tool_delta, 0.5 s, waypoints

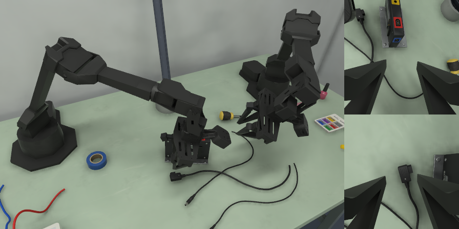R 16 557 464, -21 98 3, -1 -3 100, 37. L 197 482 523, -48 82 32, 23 -24 94, 36. Camera 646, 0 64 77, 100 -1 0

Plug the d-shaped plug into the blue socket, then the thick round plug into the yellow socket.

R471507541501502475500 L480486507502515478500
